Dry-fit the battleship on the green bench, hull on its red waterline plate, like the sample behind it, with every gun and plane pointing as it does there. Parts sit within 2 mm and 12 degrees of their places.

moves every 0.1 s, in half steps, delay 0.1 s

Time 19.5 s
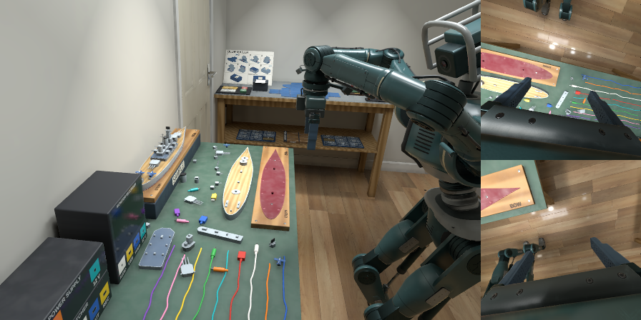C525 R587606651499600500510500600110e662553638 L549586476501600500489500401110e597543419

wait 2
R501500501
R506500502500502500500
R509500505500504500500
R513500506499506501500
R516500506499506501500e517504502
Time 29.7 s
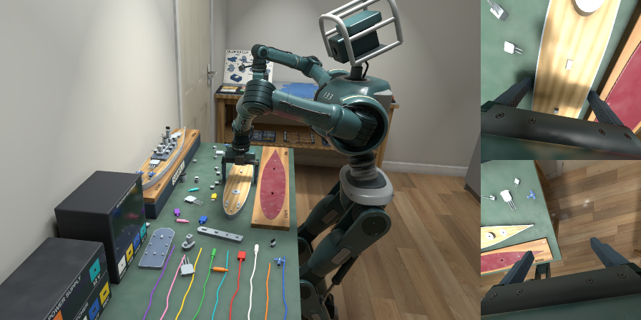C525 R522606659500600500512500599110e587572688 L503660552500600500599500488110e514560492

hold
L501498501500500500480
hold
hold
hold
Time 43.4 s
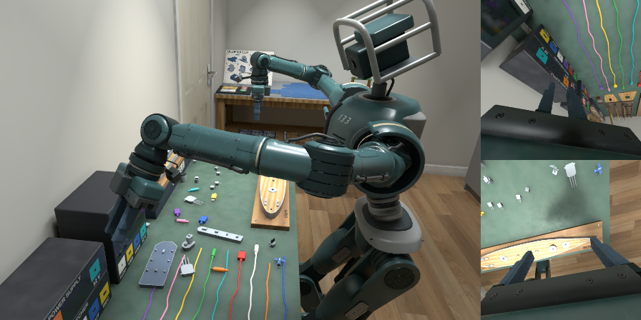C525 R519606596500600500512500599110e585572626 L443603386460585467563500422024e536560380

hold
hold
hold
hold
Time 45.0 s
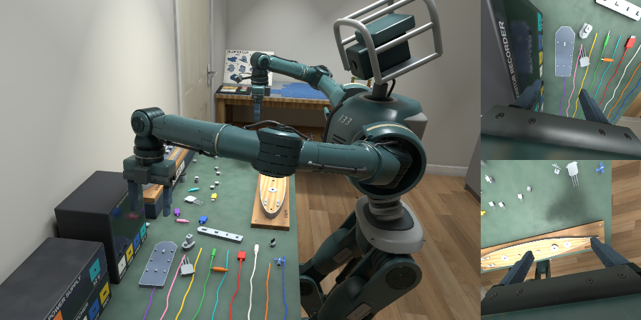C525 R519606595500600500512500599110e585572625 L450619431498599489598500478073e518562402

L506608551515478498500
L502614534511486499500
L501616523507492501500
L501602511504496501500
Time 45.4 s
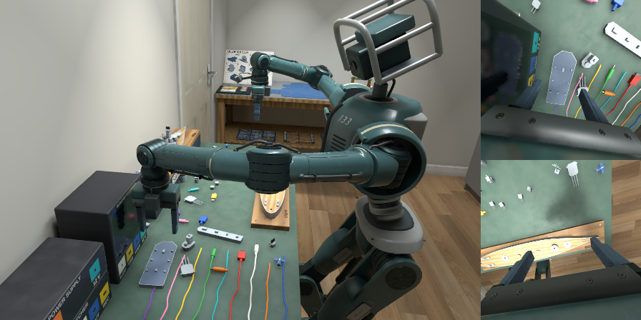C525 R519606595500600500512500599110e585572625 L451641441501600499600499492073e515573404

L500580506
L499544501500498500500
L500516500
hold
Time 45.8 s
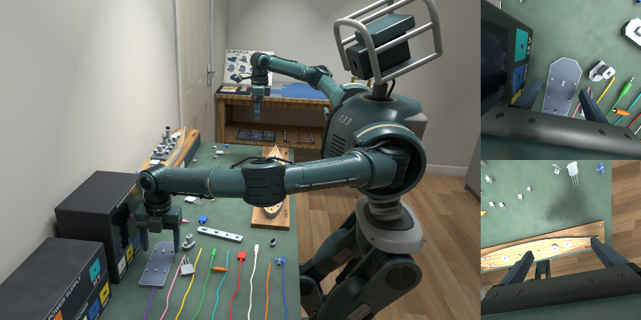C525 R519606595500600500512500599110e585572625 L451655442501600500600499494073e514581406

hold
hold
L504510493
L506522487
L505530488
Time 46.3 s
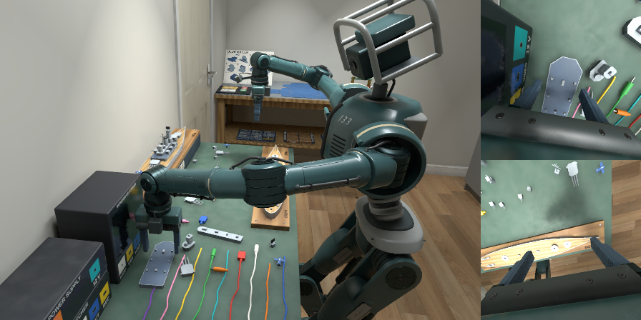C525 R519606595500600500512500599110e585572625 L451657441500600500600500494073e514581405

L501526496
L500516500
hold
L500500500
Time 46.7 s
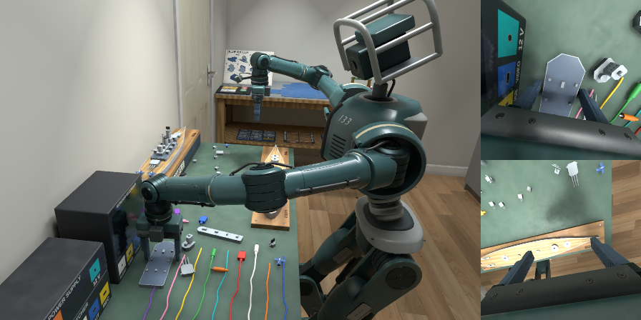C525 R519606595500600500512500599110e585572625 L452661440500600500600500494073e514584405

L500500500500500500485
hold
hold
hold
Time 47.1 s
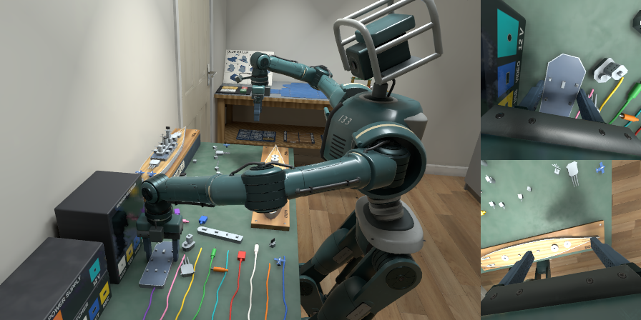C525 R519606595500600500512500599110e585572625 L452661440500600500600500494062e514584405

hold
L500500500500500500495
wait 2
L500472500
L500440500
L499408501
L500394500e507446493
